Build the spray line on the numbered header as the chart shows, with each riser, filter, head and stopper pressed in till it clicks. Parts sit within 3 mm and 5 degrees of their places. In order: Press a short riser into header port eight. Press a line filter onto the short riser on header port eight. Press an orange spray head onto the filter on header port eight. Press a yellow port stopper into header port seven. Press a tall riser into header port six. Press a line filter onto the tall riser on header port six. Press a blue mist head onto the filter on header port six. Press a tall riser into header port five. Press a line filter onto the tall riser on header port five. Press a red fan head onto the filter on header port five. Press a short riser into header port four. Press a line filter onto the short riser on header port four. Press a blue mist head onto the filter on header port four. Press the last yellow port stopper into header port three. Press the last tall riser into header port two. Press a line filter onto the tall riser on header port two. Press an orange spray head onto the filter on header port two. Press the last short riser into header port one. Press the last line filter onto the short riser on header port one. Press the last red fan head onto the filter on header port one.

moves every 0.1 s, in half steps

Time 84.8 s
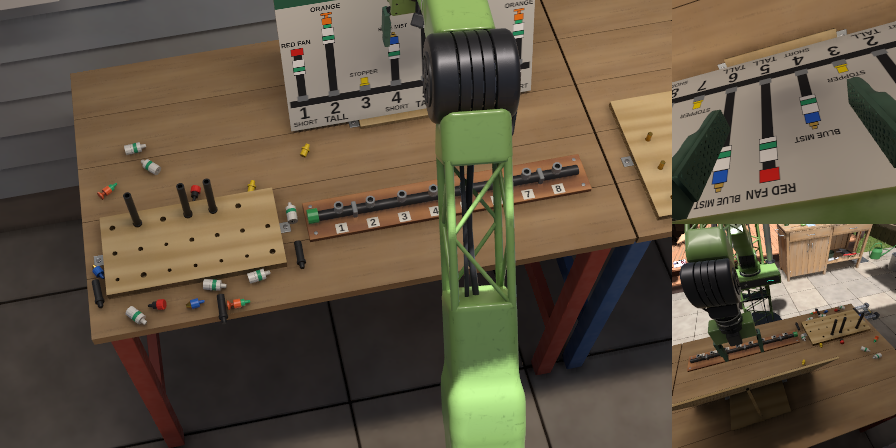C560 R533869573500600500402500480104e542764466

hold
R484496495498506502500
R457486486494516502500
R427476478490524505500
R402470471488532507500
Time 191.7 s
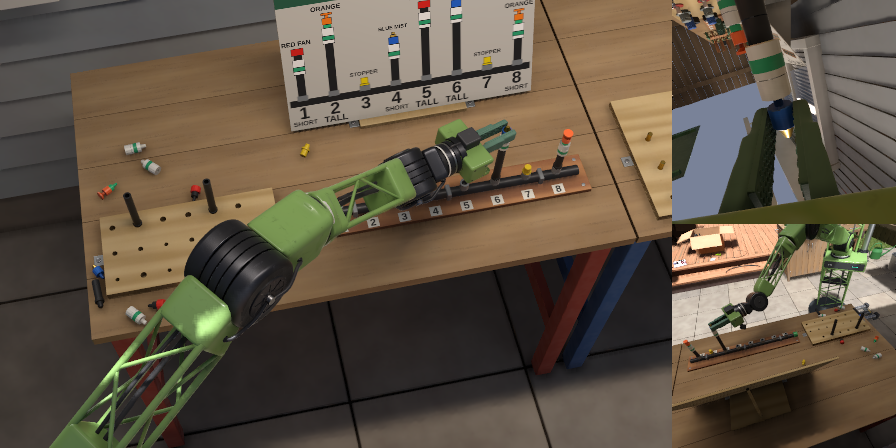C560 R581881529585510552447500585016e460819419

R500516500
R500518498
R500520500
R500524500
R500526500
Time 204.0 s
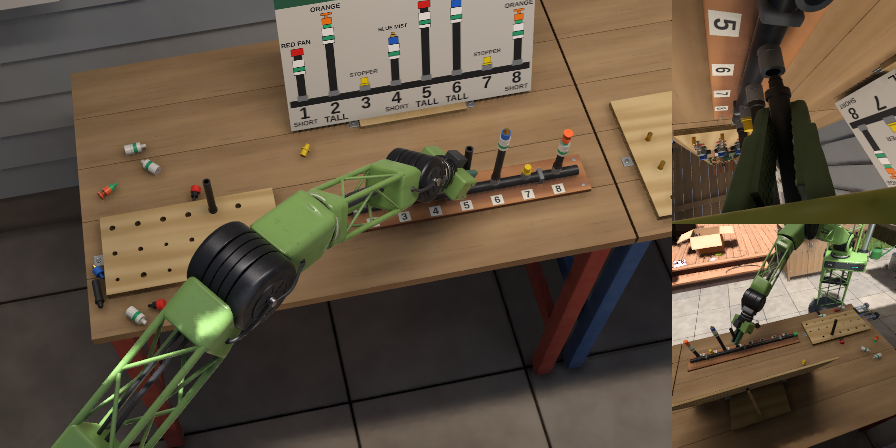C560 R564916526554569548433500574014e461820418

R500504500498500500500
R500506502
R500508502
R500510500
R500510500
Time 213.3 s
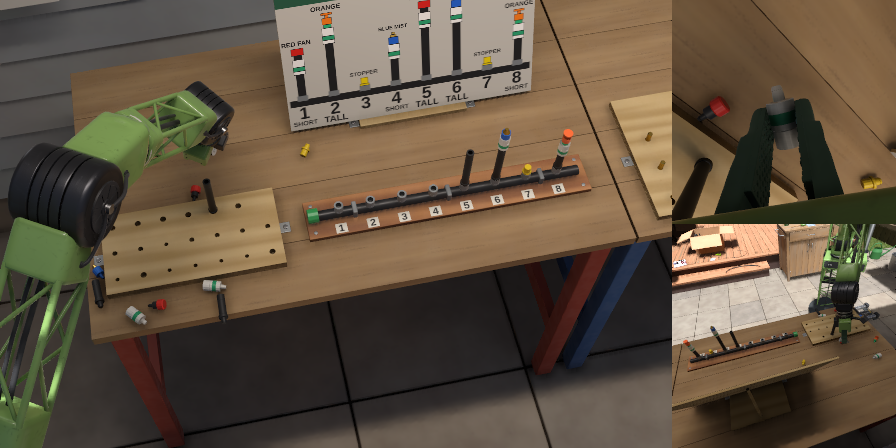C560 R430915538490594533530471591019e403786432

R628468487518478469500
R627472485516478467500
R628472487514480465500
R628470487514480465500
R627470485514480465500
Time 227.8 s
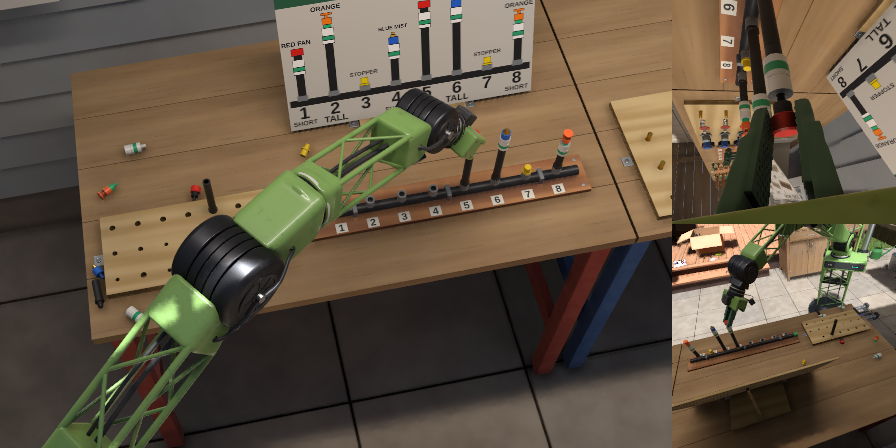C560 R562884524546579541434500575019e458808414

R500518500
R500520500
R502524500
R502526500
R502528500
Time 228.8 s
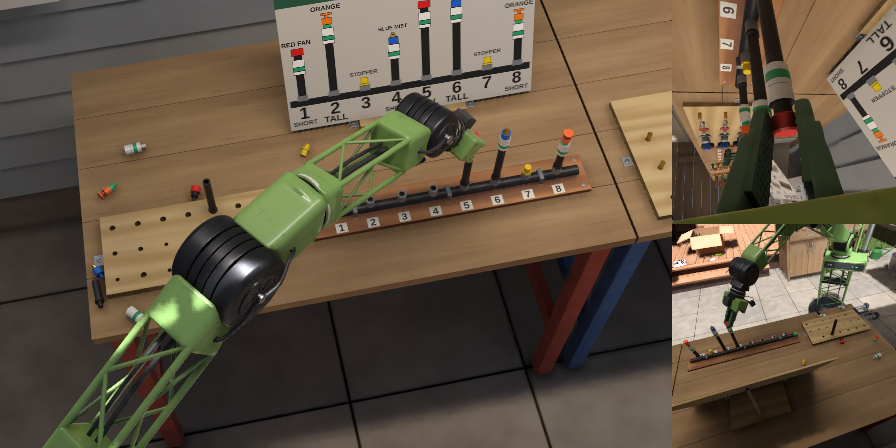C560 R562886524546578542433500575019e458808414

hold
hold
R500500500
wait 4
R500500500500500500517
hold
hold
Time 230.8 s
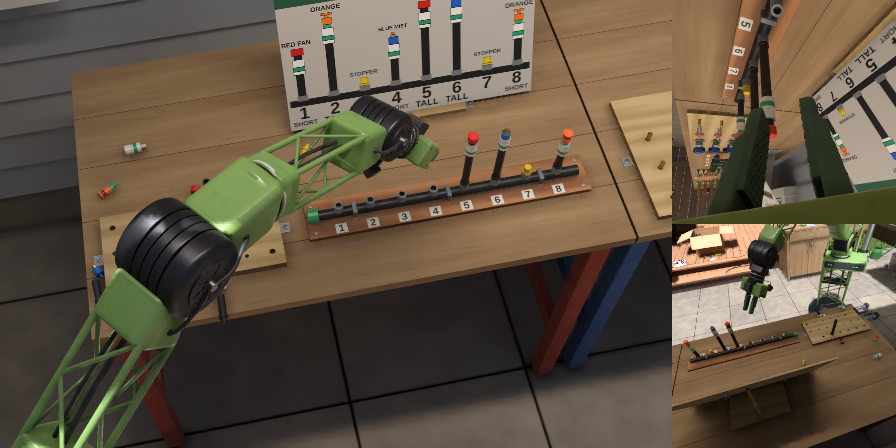C560 R535879512540583538425505566026e442781405

R382532464484480507500
R386534464484480507500
R386536466482480505500
R384536466484480505500
R386536464484480507500
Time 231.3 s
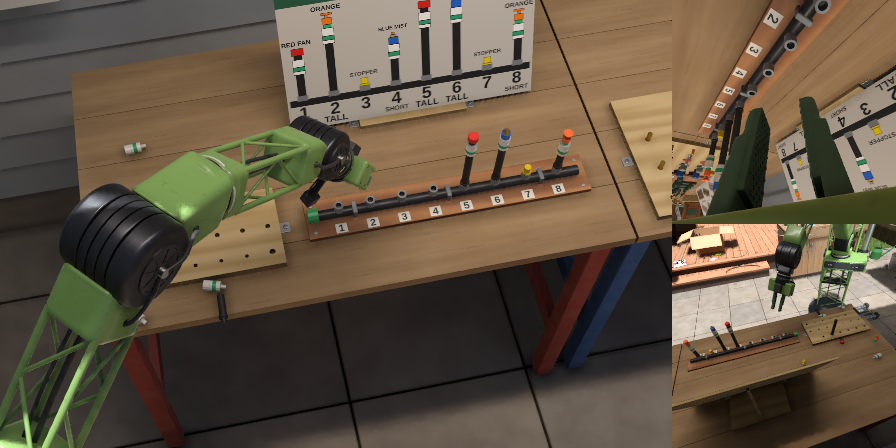C560 R503888502530590533414510550026e428767402

R388538464484480507500
R386538464484480505500
R386536462486480505500
R388536462486480507500
R388536464486480507500
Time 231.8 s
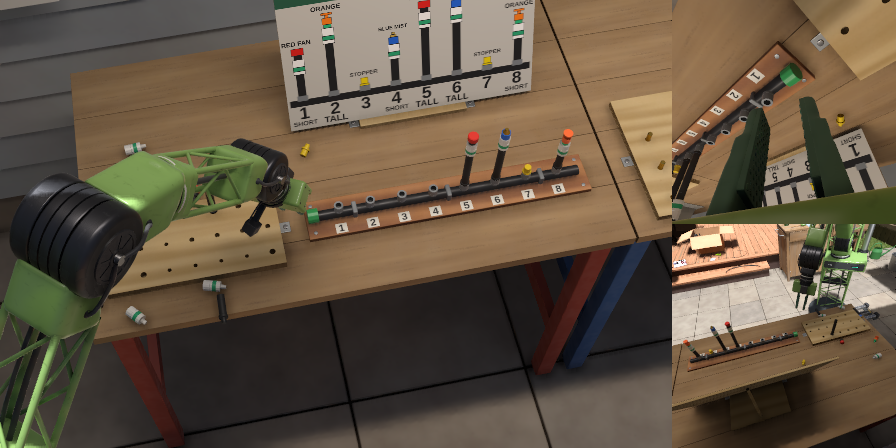C560 R472898491520595525406512531026e416760402

R386538462486478507500
R388536462486478505500
R388536462486480505500
R388536462486480505500
R390536460486480507500
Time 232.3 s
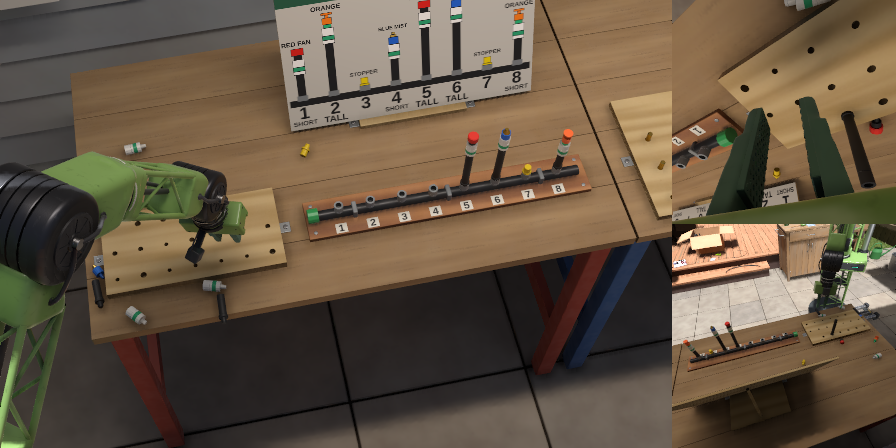C560 R441908480513598517401511510026e403756404

R388536460486480507500
R390534460486478505500
R390534460486478505500
R390534458488480507500
R390534458488480507500
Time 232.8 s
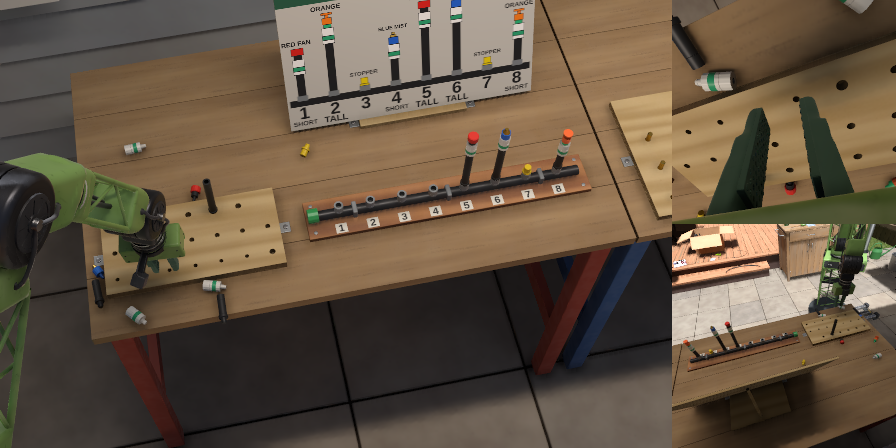C560 R410917468506600507401506489026e389755408

R390534458488480505500
R396532461488480505500
R408528465490482505500
R424524470492486504500
R443518477492490502500
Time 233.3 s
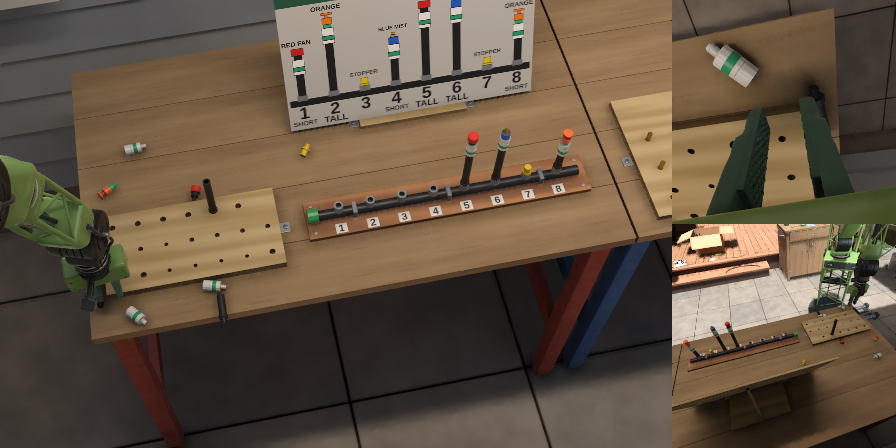C560 R383925458502600498404501472026e374756413

R465512486494494502500
R486504495
hold
hold
R500500500
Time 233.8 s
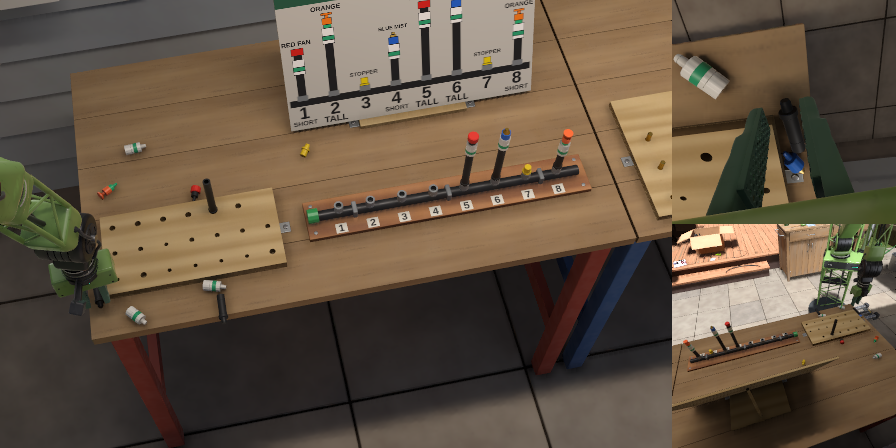C560 R379927456501600496405500469026e372757414

R500504500502498500494
R500518500
R500534502502500502500
R500542502
R500540500502500500500
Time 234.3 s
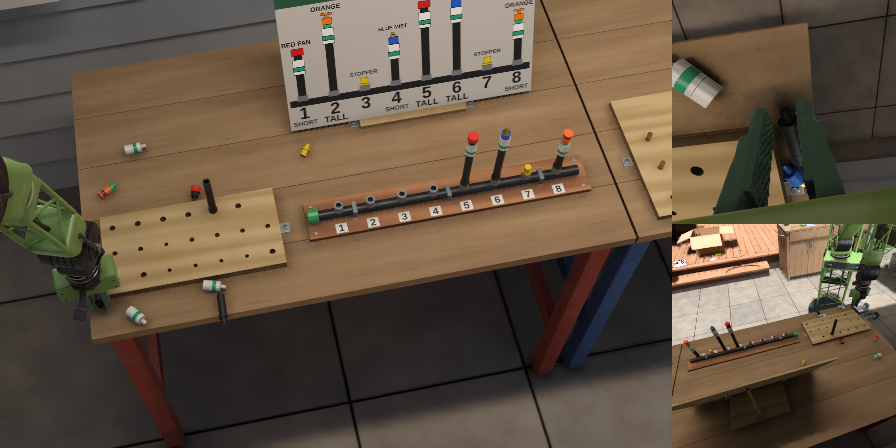C560 R379933456500600497405499469020e373761419

R500530500
R500516500
hold
R500502500
R500500500500500500480
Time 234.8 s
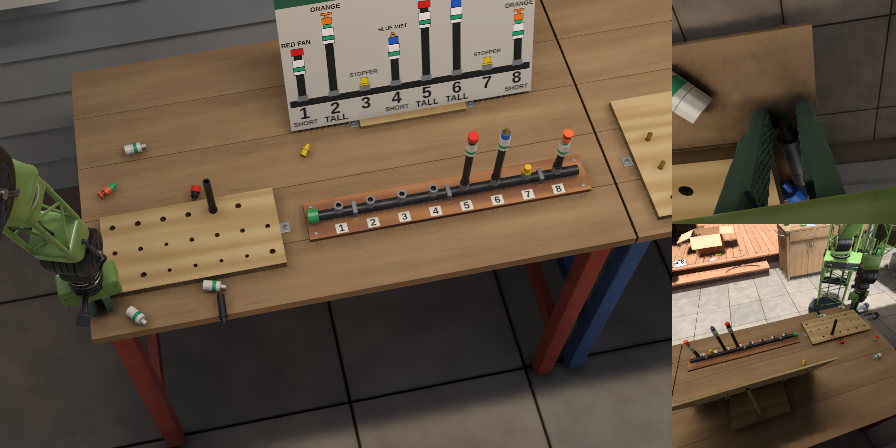C560 R379938456501600498405500469020e373764422

hold
hold
hold
hold
hold
R500498500
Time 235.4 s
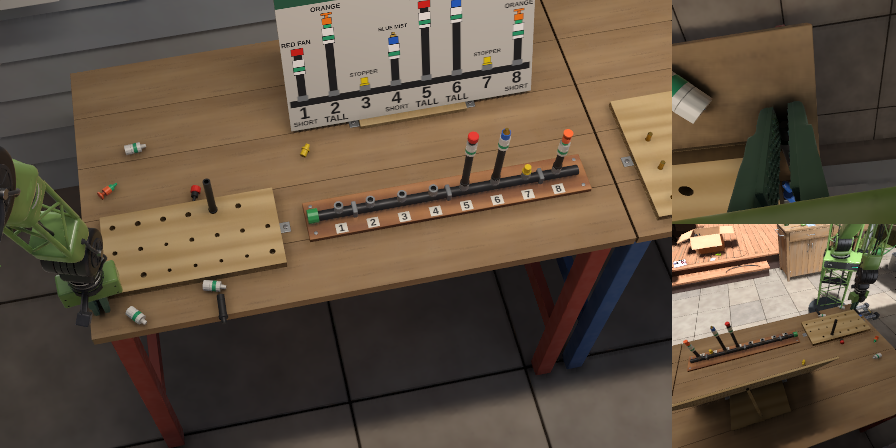C560 R379938456501600498405500469009e373764422

R500490500
R500478500
R500464498
R500456500
R500470500
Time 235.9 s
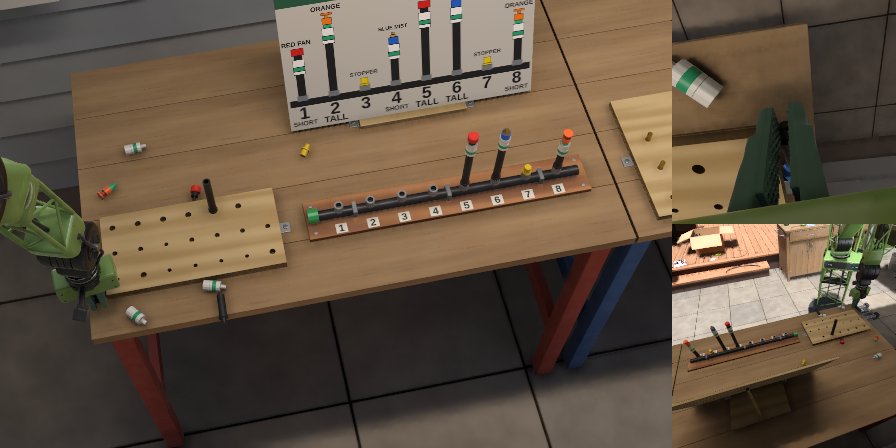C560 R379930456501600498405500469009e372759416

hold
hold
hold
hold
hold
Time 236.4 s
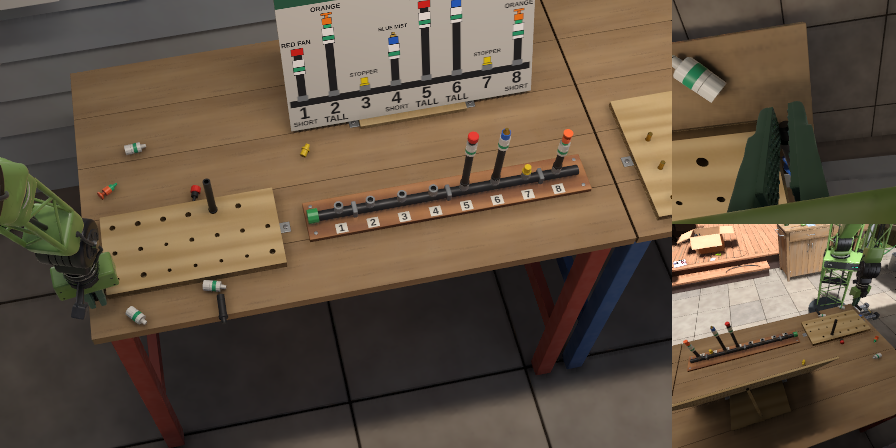C560 R379929456501600498405500469009e372758416

R515486513
R530476529
R542478546
R547490558
R541512552
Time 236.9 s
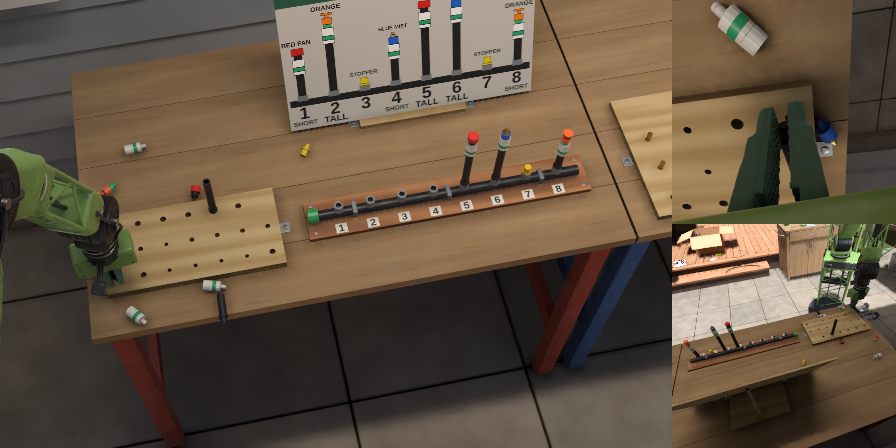C560 R388925467500600498405499469009e377759415

R528528539
R515536521
R504532506
R500518498
R500506500
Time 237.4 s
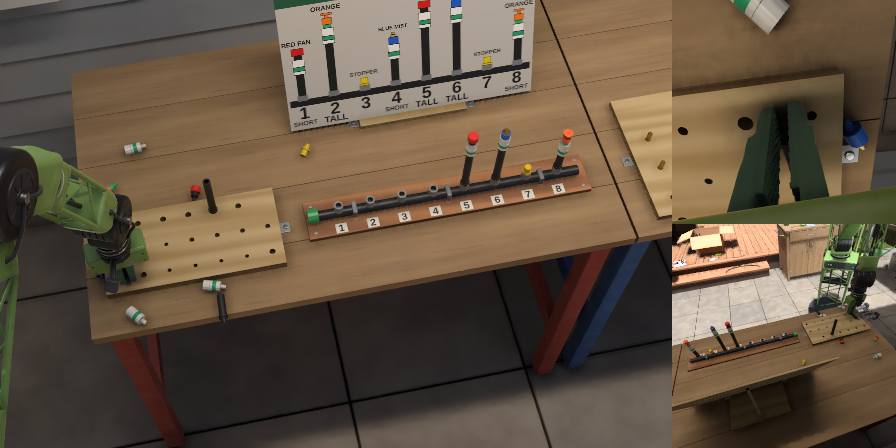C560 R391933471500600498405500469009e380766422

hold
hold
R500500500500500500512
hold
hold
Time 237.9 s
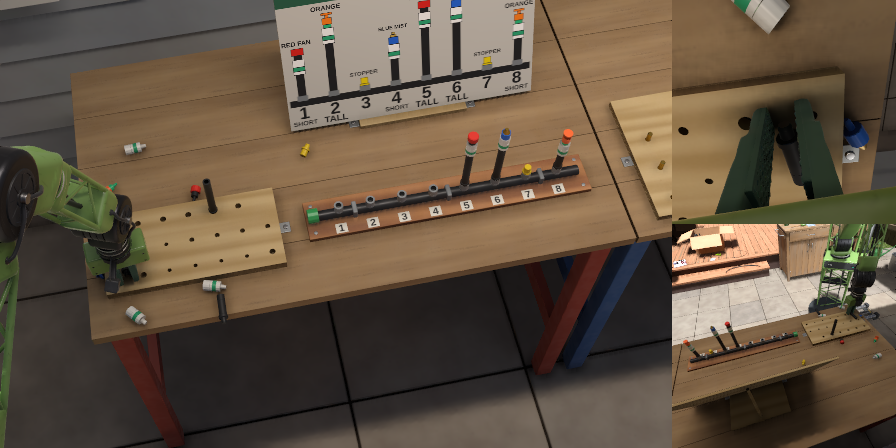C560 R391933471500600498405500469021e380766422

hold
R500496500
R500478500
R500456500498500500510
R498444502492500498500
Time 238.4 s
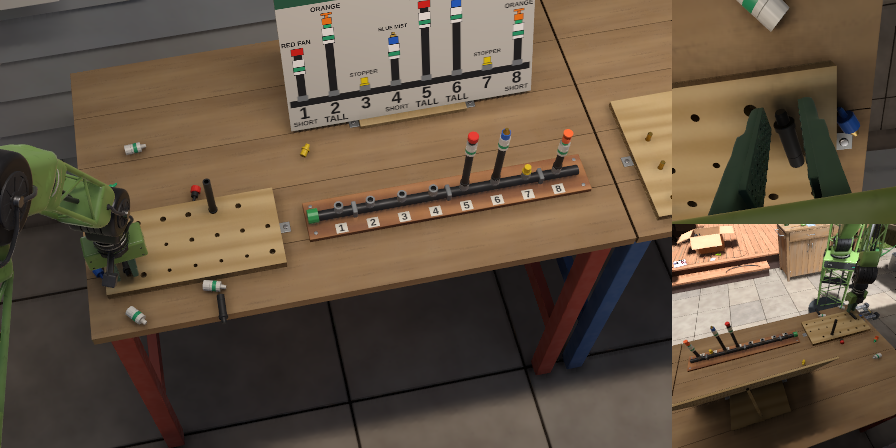C560 R391926471501600497405500469030e380762419

R496448508482500495500
R495466514467500490500
R495486516455500486500
R495500518451500485500
R497504516457500484500
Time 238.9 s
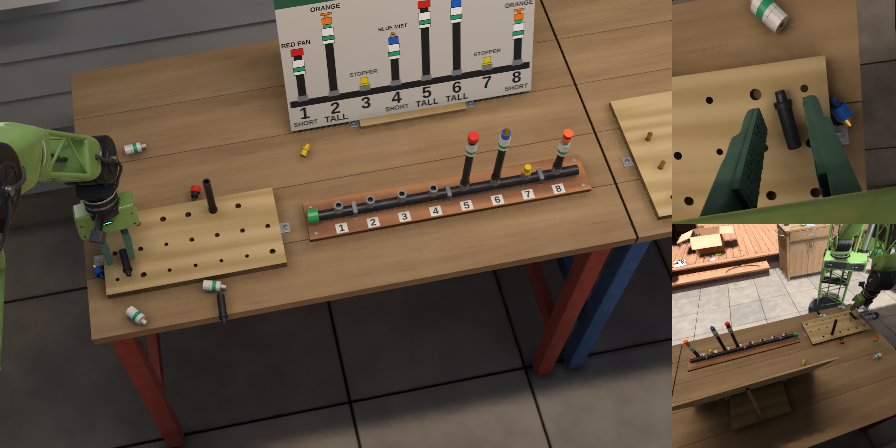C560 R390919475511592463405499469031e373768425

R495506512465500488500
R496504508476500491500
R498504504488500495500
hold
R500500500
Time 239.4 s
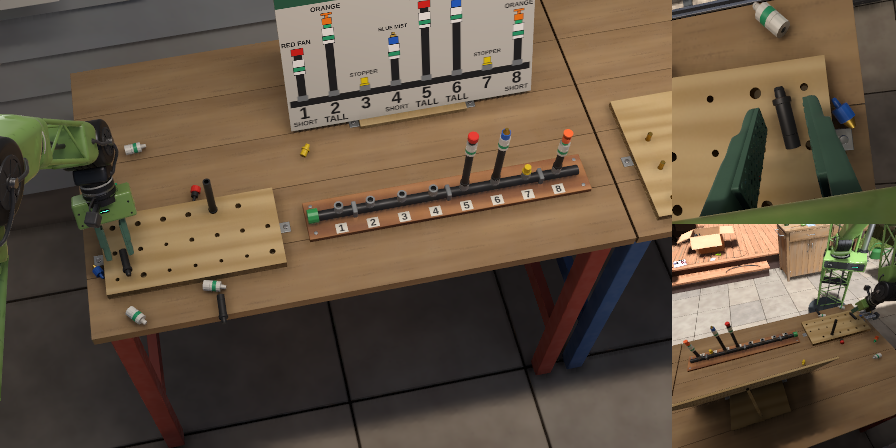C560 R389920476516585450405500469031e370778434

hold
R500502500498500500494
R504518500498498500500
R506536502498494500500
R504542502
R502540502
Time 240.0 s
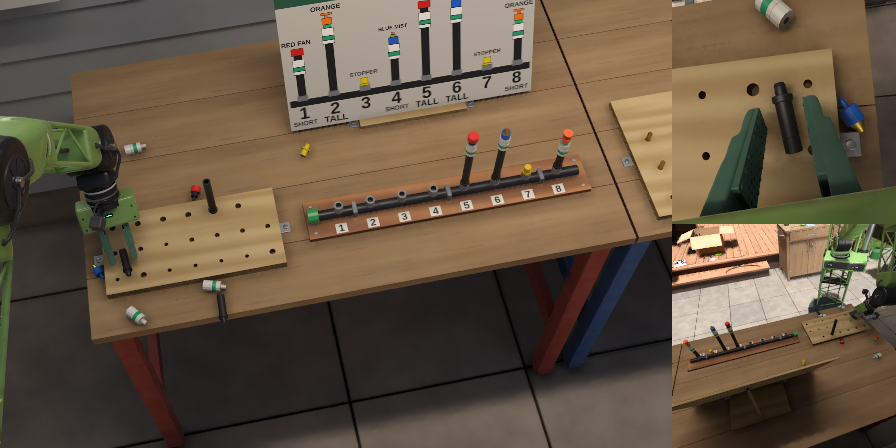C560 R390926477517584449406499467031e371783437

R500528500
R500516500
R500506500
hold
R500502500500500500475
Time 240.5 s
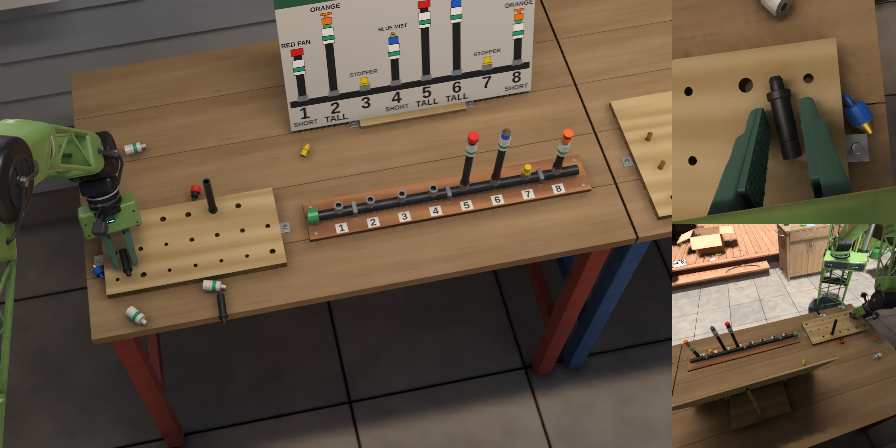C560 R390930477518584449406499467025e371785439

hold
hold
hold
hold
hold
R500498500
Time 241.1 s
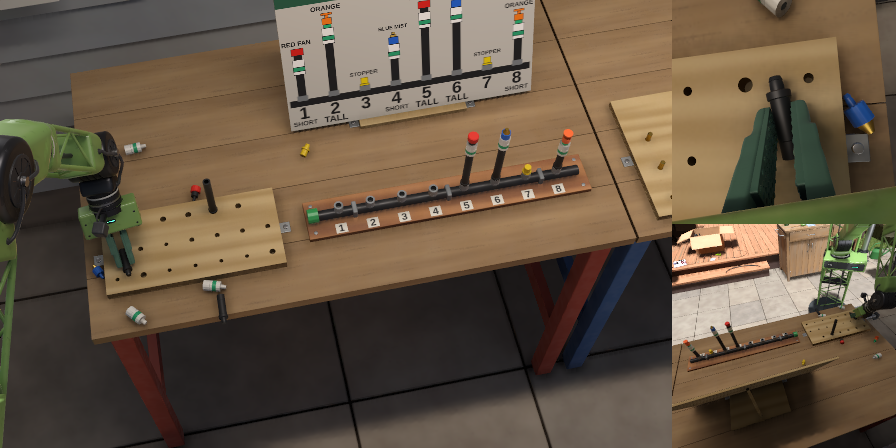C560 R390931477518584449406499467014e371785439

R500488500
R500474500
R500452500
R500440500
R500458500
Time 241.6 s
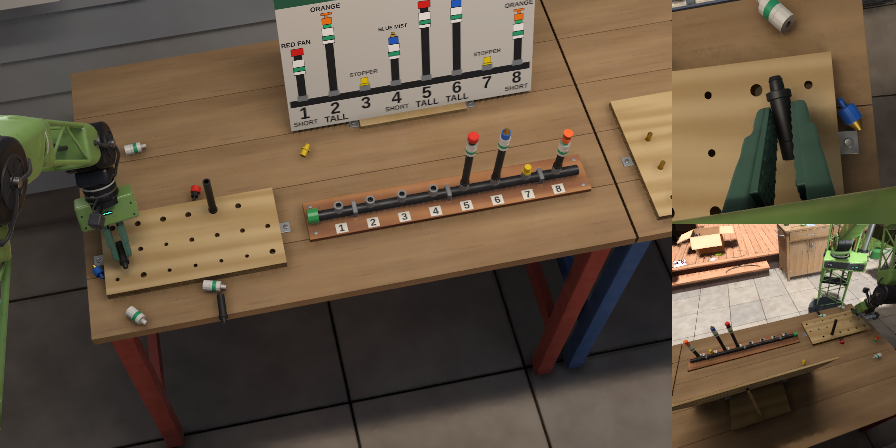C560 R390921477518584449406499467014e370779435

R500488500
hold
R500498500
hold
hold
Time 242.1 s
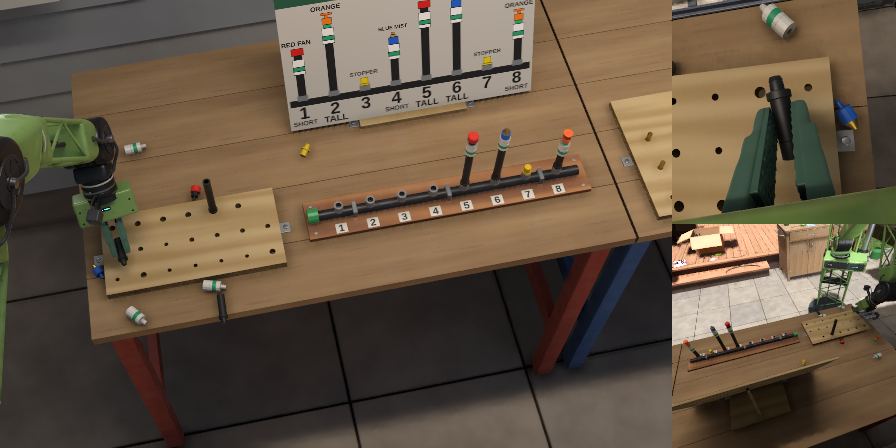C560 R390919477518584449406499467014e370778434

R526498509508504498500
R557498519518508497500
R583496526526512497500
R600494533530514494500
R610492536534516494500
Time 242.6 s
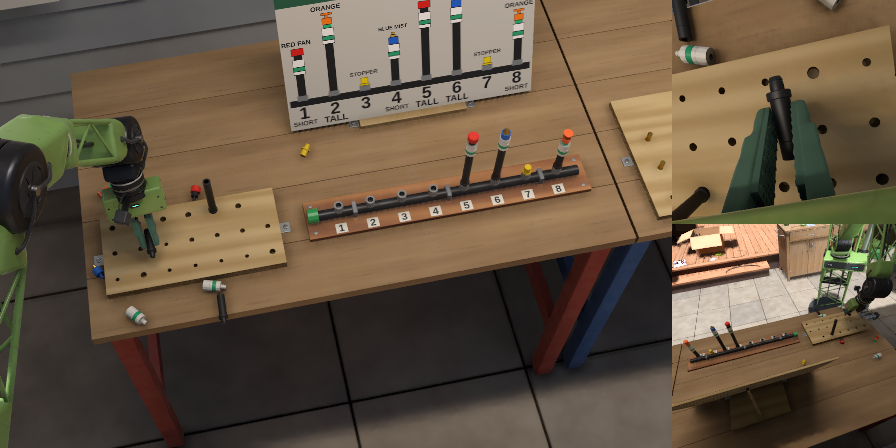C560 R407918482516591462403507476014e381775430

R614492538536516494500
R616490536536516494500
R616490536536516494500
R616490538538516494500
R616490538538516494500
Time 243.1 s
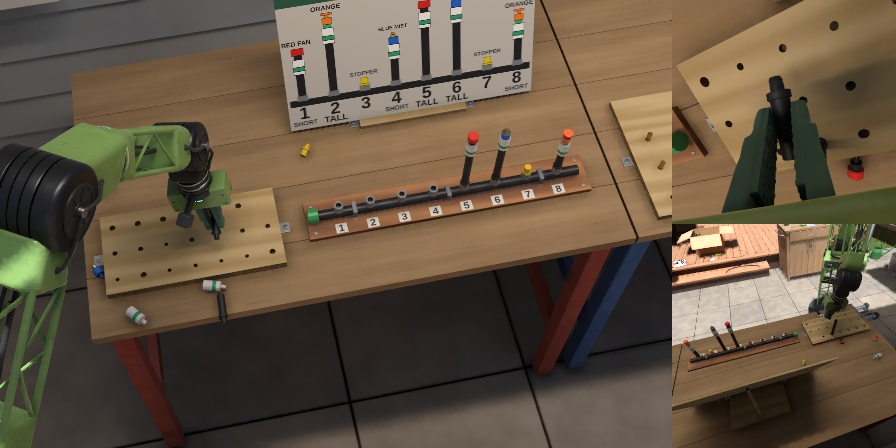C560 R439916493517598492402517496014e400772422

R618490536536518492500
R618490538536518492500
R618490538538516492500
R620488534538516492500
R620488534538518494500
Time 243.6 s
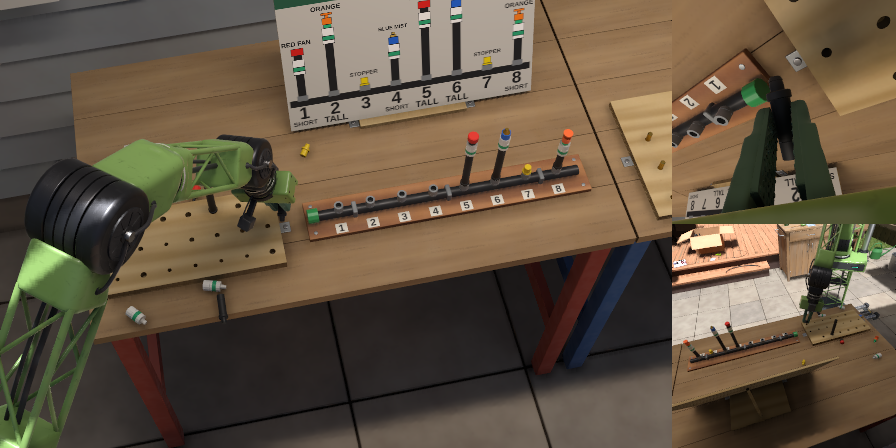C560 R469913502523595518403521516014e417773415

R620488536538518492500
R620488534538516492500
R620486534538516492500
R622490530538518492500
R622490528538518492500
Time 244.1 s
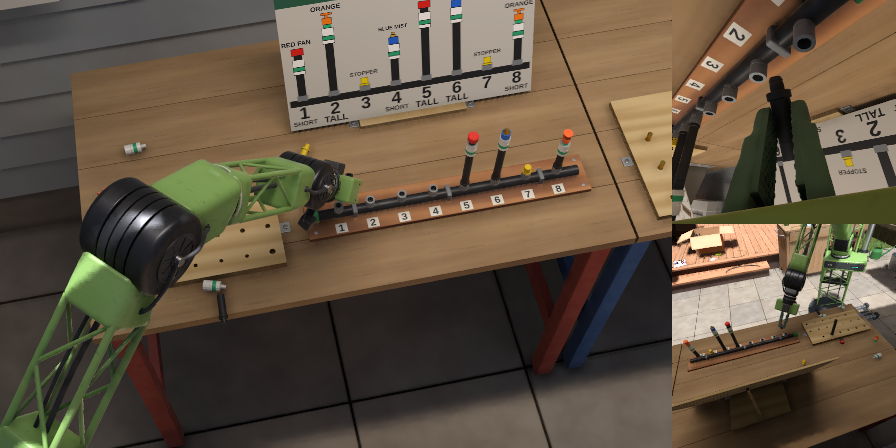C560 R505909512536581547410516541014e434781412

R622488528540518492500
R624486534542516490500
R622490530540516490500
R613498524538516492500
R589512517532512492500
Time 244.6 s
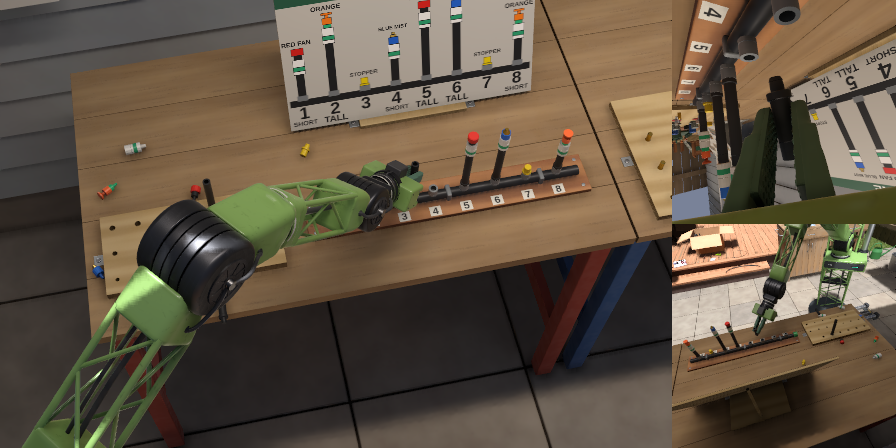C560 R535907519548560564418506557014e450795412

R561526513522508493500
R530534508512506495500
R508536504
R498522502
hold
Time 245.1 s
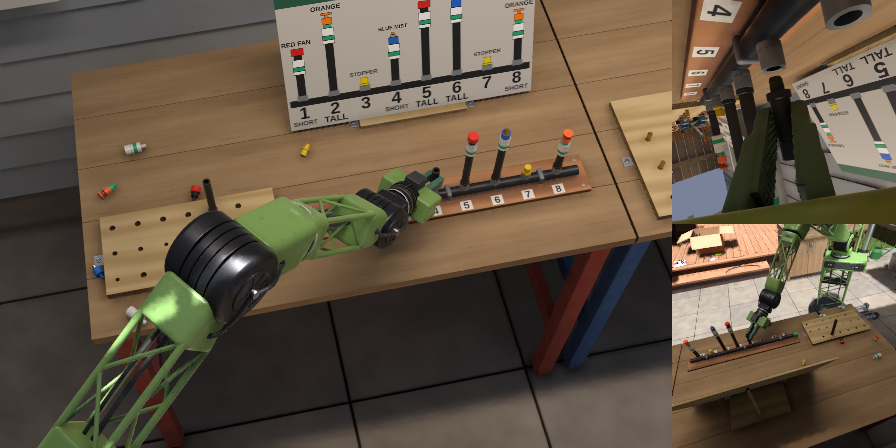C560 R546914522554549568422501562014e456805414

hold
hold
R500502500
R500504500502500500500
R498506500
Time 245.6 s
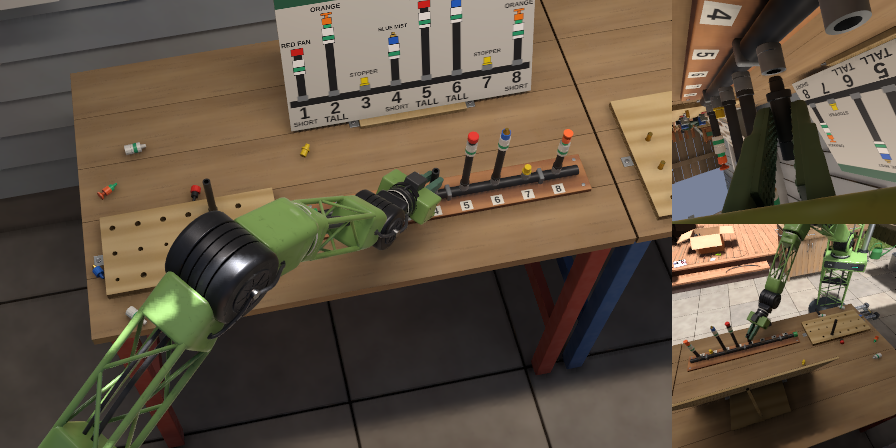C560 R546915522554549569422500562014e456806414

R498508500
R500510500500500498500
R500512500
R500512500
R500512500
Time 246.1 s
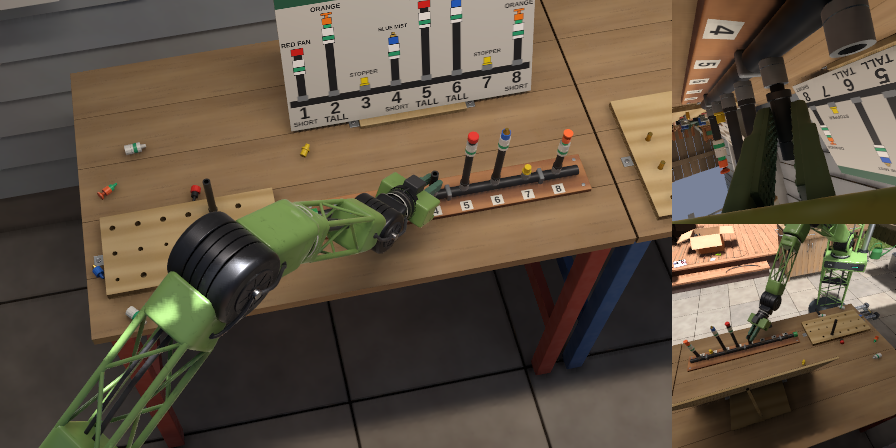C560 R546917522555548569422501562014e456807415

R500514500
R500512500
R500516500
R500520500
R500526500
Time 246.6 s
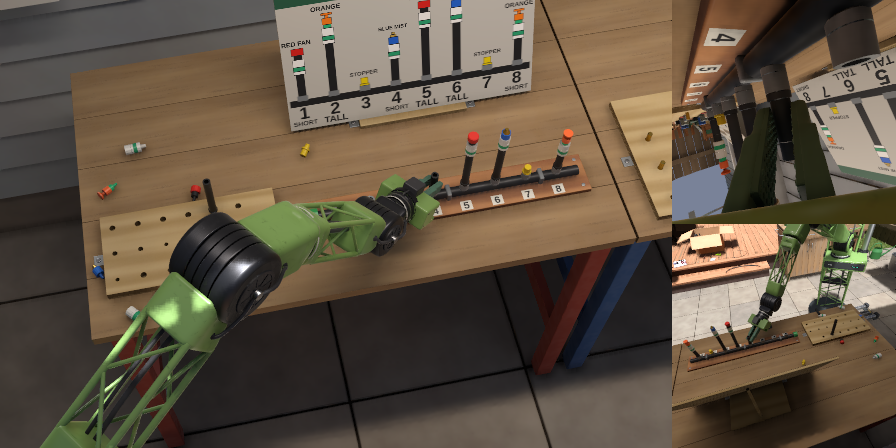C560 R546918522555547569422500562014e457809415

R500502500500500500500
R500502500498500502500
hold
hold
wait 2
R500502500498500500518
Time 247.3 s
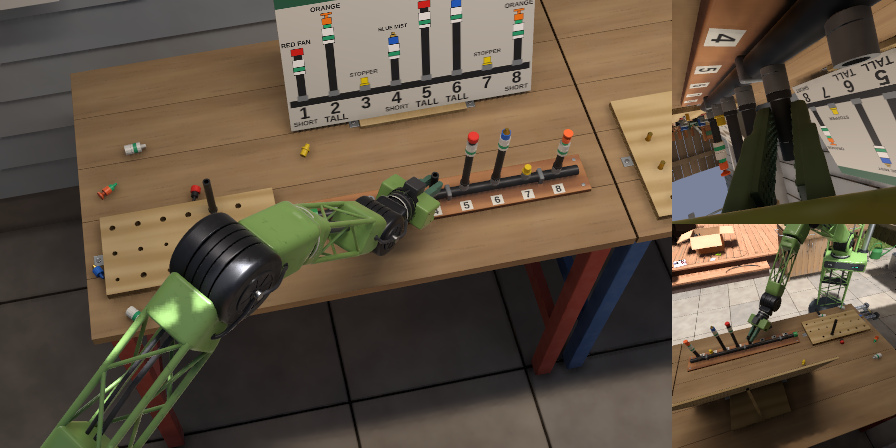C560 R546918522555547569421500562014e457808415

R498502498
hold
hold
hold
R491492488
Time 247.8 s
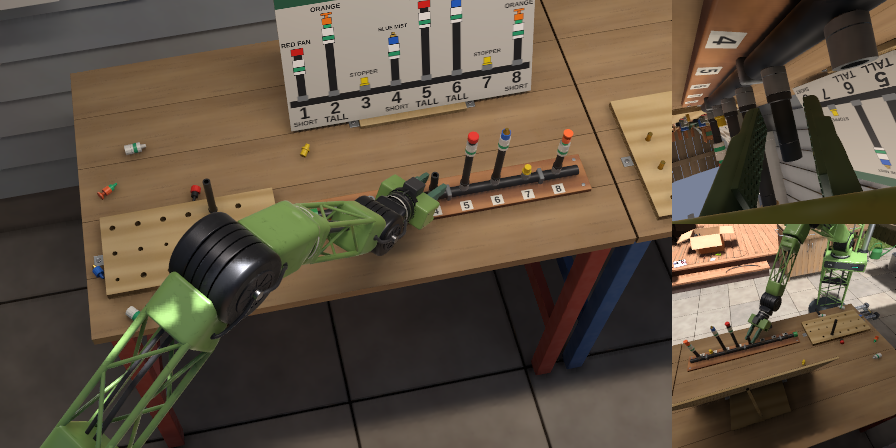C560 R546919522555548569421501562032e456808415

R479480473500500500505
R462472468496498500500
R451474473492494496500
R427482490482484491500
R402488511471474487500
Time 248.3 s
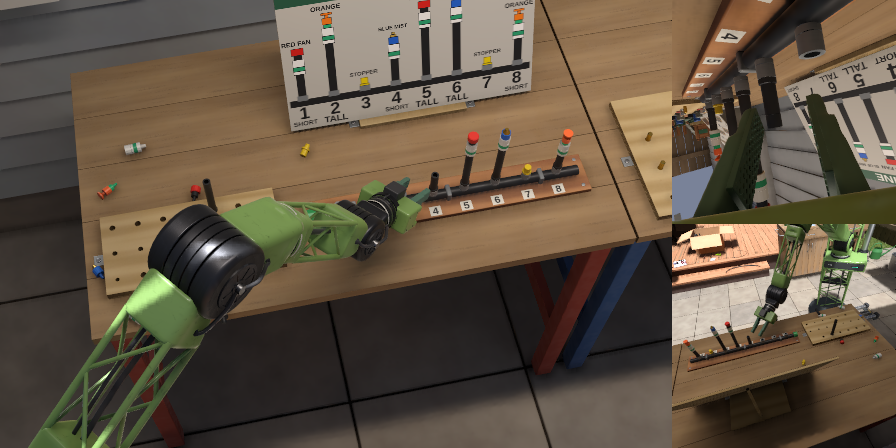C560 R534913515552551569418508557037e450796412

R389496528465468484500
R388502538461464484500
R390506544461462484500
R390506544461460484500
R390510544463460484500
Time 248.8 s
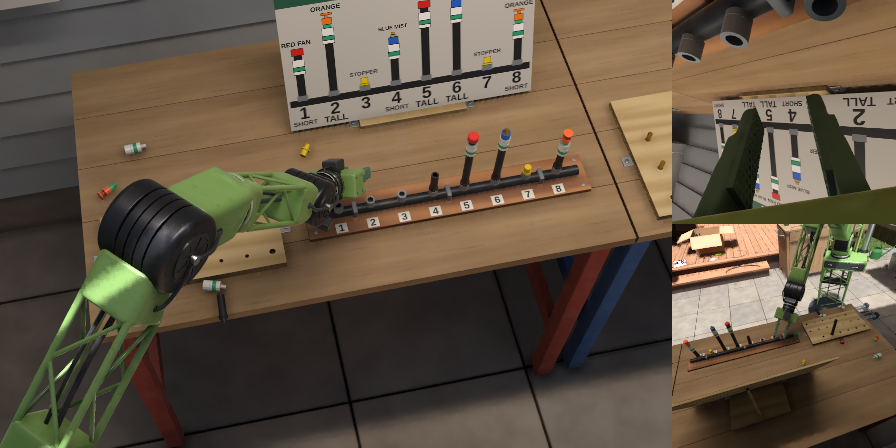C560 R503913525539567563408536518037e434788418

R392510542465462484500
R410508533471468485500
R431506524477474489500
R443506519482478493500
R441506521484480495500
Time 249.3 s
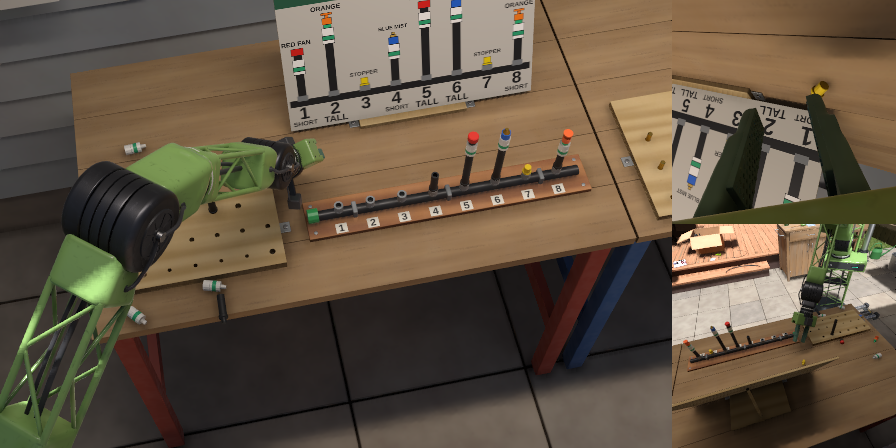C560 R480915534530578555414547481037e422787424

R425508524480472491500
R405510529473462487500
R390510534469458486500
R387510532469456486500
R389512528469454488500
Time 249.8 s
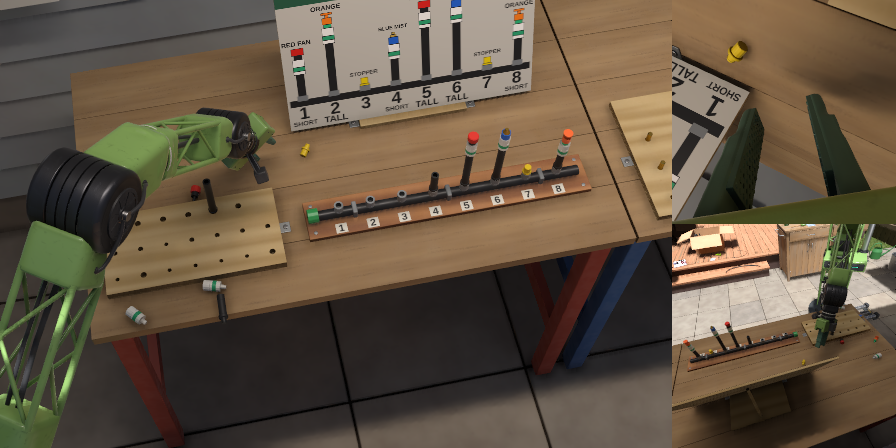C560 R454918541523587543434546441037e407788432

R389512524469454488500
R387514522469454488500
R387514520471454487500
R389514518471454487500
R387512516471454489500
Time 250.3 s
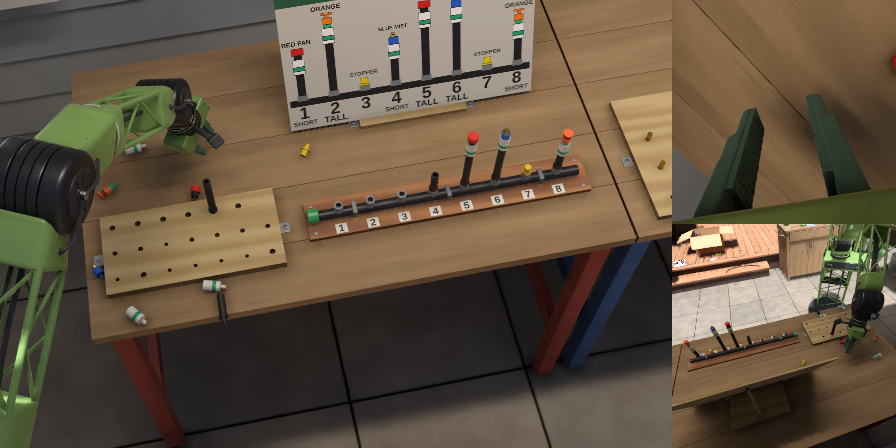C560 R423921547519595526473530409037e389792440

R387512516473454489500
R388514512473452489500
R394514509475456489500
R406512511478460491500
R426508508482468493500
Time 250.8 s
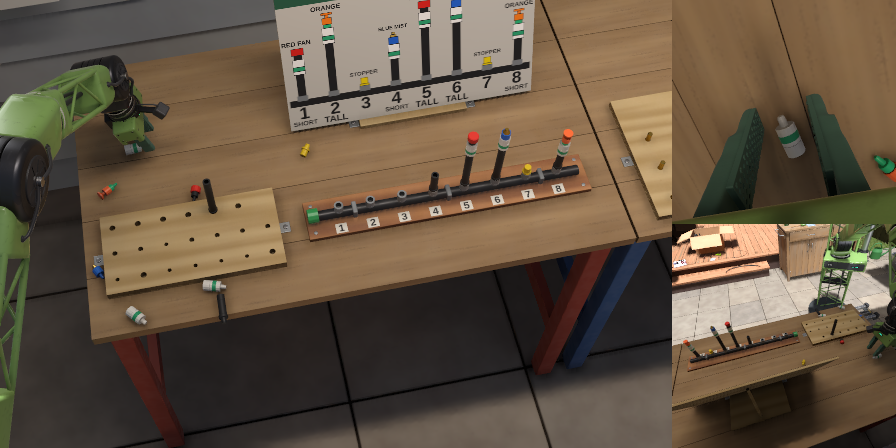C560 R393924550520597511517507402037e370799448

R446506505486478495500
R468504502492486496500
hold
hold
hold
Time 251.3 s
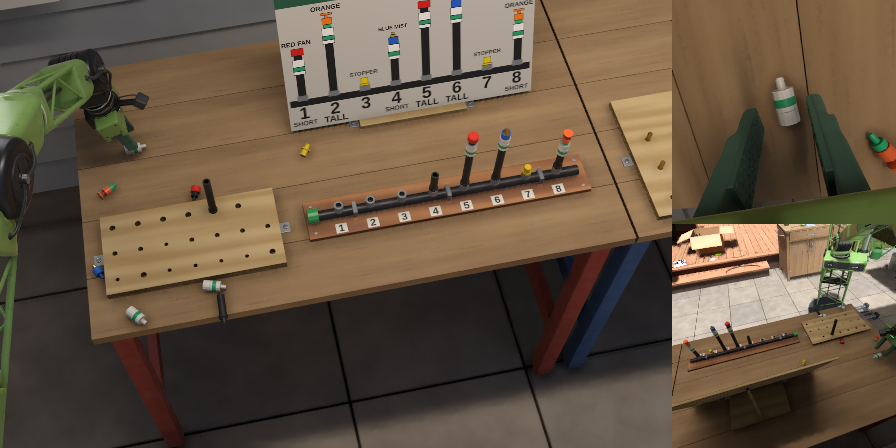C560 R386925551522597507529500404037e365801450

R500518502500500500494
R500536502
R500546502
R500540500
R500528500
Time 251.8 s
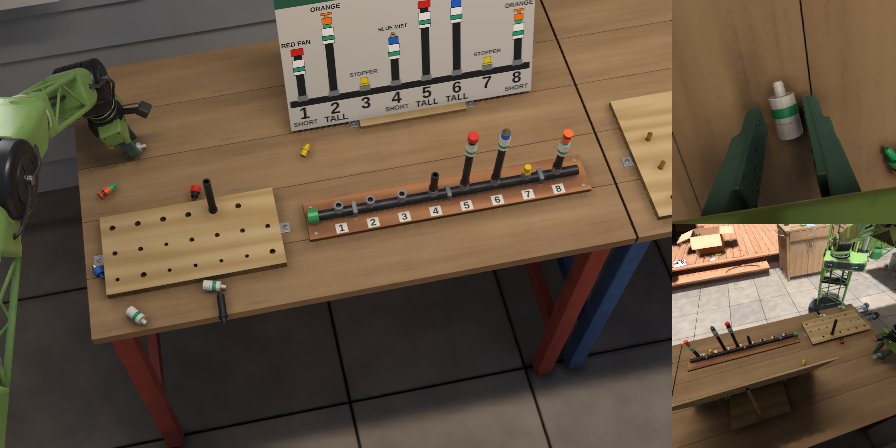C560 R386934551522597507529500404031e365806452

R500516500
R500506500
hold
R500500500500500500469
R500500500
